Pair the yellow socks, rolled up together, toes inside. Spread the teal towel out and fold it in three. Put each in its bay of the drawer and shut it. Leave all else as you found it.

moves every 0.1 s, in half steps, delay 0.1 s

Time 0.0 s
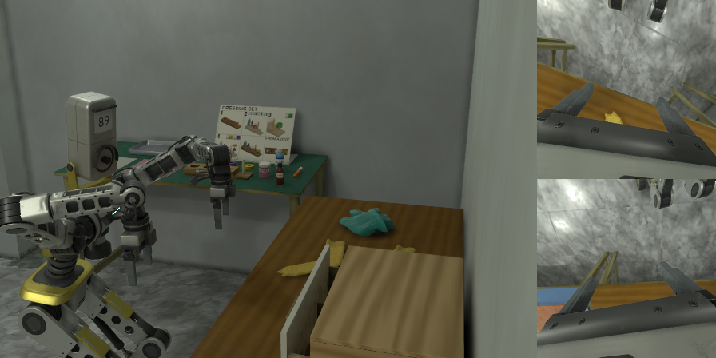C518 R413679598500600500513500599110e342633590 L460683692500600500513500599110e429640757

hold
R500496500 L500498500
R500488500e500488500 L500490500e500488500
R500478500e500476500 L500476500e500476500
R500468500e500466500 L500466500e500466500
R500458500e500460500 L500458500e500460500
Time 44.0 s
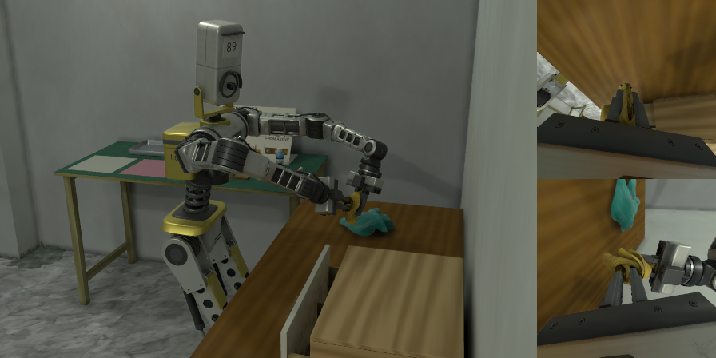C518 R559670693565549558512418556015e473608624 L568683702468591472566500425013e543627775

L510508510
hold
hold
hold
R497490494487504490518 L483512484491512492500
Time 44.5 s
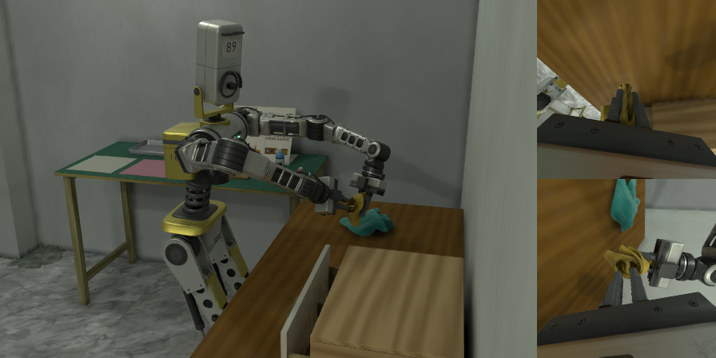C518 R559670693565549558512418556015e473608624 L570684704469591472566500425013e543627775

R494480486473508482526e483480498 L466524466483524484500e502506516
R481480479458508483500e480468501 L452534452475532477500e503512517
R469486471449506487515e479454505 L446538446471538473500e505520515
R468482458442496492500e475430518 L443540446470540474500e500526508
R474476446440486496505e470420524 L448538448471538475500
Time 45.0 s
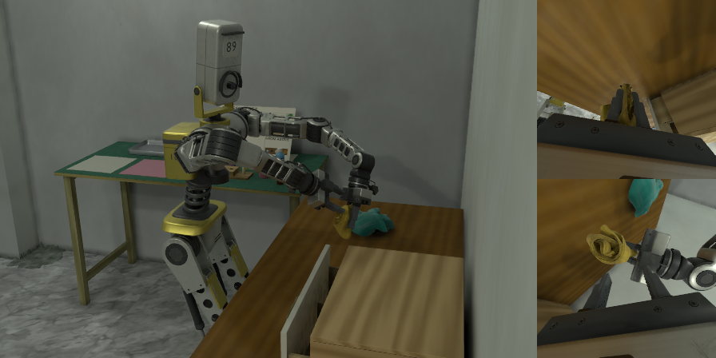C518 R554666688574556537506440580055e469601624 L560692693476590462543475413013e544630778

R479474450449478499500e464444515 L456532456475532477500
R482478464462474503500e462476500 L462526464480526481500
R481480474470474502500e464494491 L468522470484524485500
R481478476472472501500e464496491 L469520471484522485500
R474476484475468501500e461506486 L468520470483522484500
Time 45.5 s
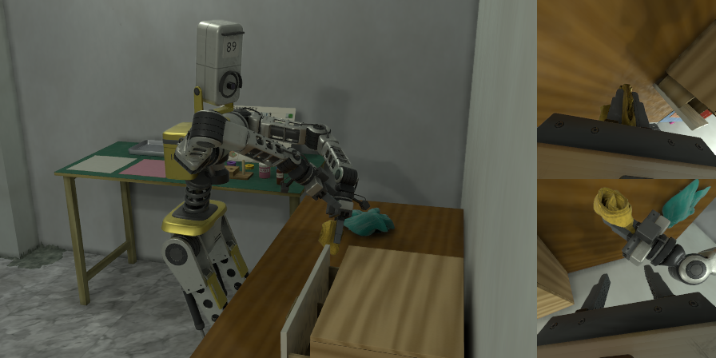C518 R549660677568568527487475596060e459590626 L549700682481585451513453413013e543636778

R470472494479462502500e460528476 L467522468481524485500
R466470501482458502500e461548469 L465524467483526484500
R459466505484450496500e459566467 L465528464481526482500
R449456513487440490500e457574467 L462534459481526482500
R448452514488438489500e464560477 L468538461485520486500
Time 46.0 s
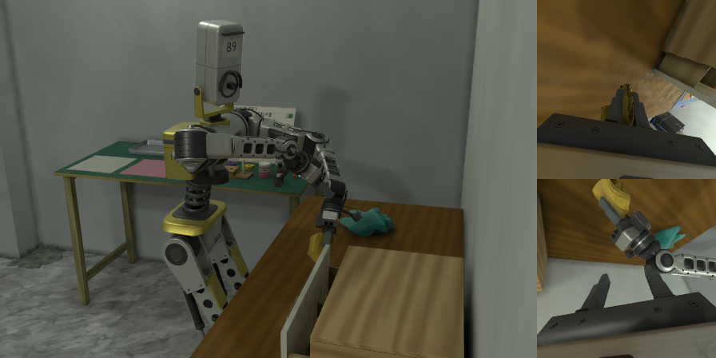C518 R538650677555573542445494583060e446603617 L539708672481579441483438423013e540645773

R458460513493450490500 L478538468491512492500
R475474512496468493500 L487536476496506496500
R489490506498484496500 L492534479497502497500
R497498503 L494534480
R500502500500500500500 L494534480
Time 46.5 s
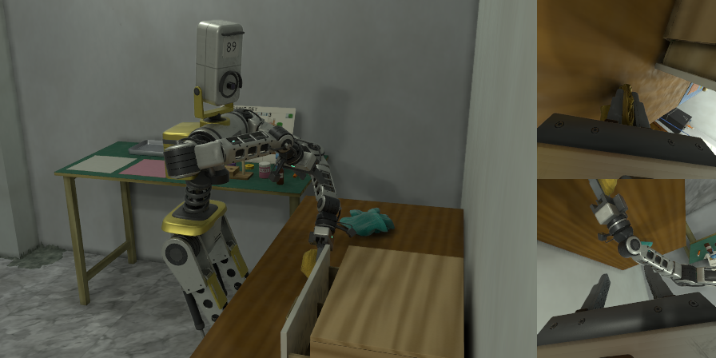C518 R531644679546572552425500566060e442608616 L535718665481577439477436427013e535653766

L495522485500500500512
R500500500 L495504487
L498492487500500500522
L503488489
L517492494
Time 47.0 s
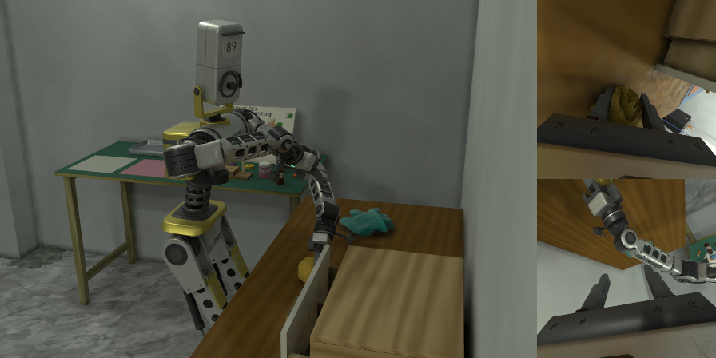C518 R531644679546572552425500566060e442608616 L534719661481577439477436427046e532654762

L532486492
L543478504503496503500
L549466524509488505500
L549450547517478508500e536448531
L537436568524468512500e547426550
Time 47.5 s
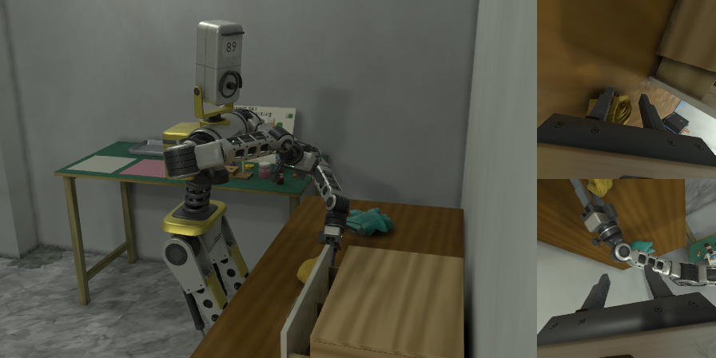C518 R531644679546572552425500566060e442608616 L544713664482579441483439423046e533652762

L529428583527462515500e546418562
L529428588527458518500e537420560
L531434592529454519500e527422556
L533440600530446518500
L531446607530438515500
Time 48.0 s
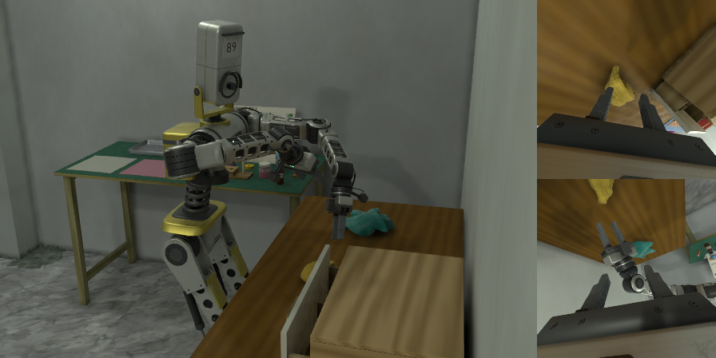C518 R531644679546572552425500566060e442608616 L552694687490590457524460411046e544631778

L533454614530430512500
L536458616530426512500e499432565
L536460619531422510500e493436560
L535462621530420509500e490446557
L532464621529420510500e487454554
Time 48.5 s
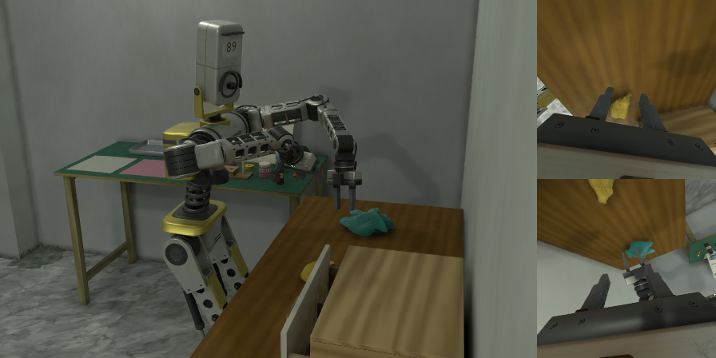C518 R531644679546572552425500566060e442608616 L562681720502598482583489446046e544610798

L530466622524420509504e485462560
L528472622517416508500e482472568
L527480619509412505506e477478580
L525488617501412501500e470486590
L522494614496412499507e463494594
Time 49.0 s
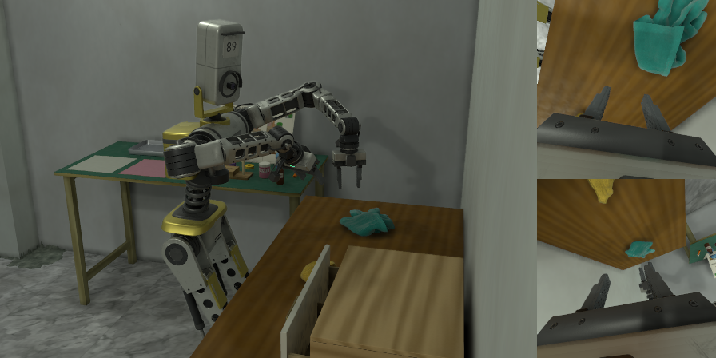C518 R531644679546572552425500566060e442608616 L569674749503600496599498512056e540604814

L522496611491412497500e457502595
L523496607491414495505e454508586
L521498600493420496500
L517498584494434497500
L512498561494452497500
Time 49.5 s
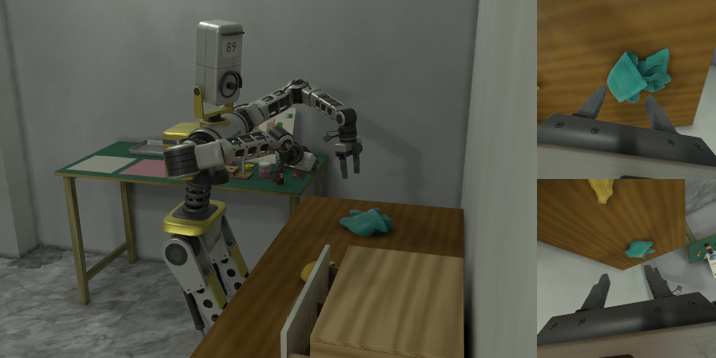C518 R531644679546572552425500566060e442608616 L575673778510599493562499579068e529605837

L507498537497470497500
hold
L500500503500498500503
hold
hold
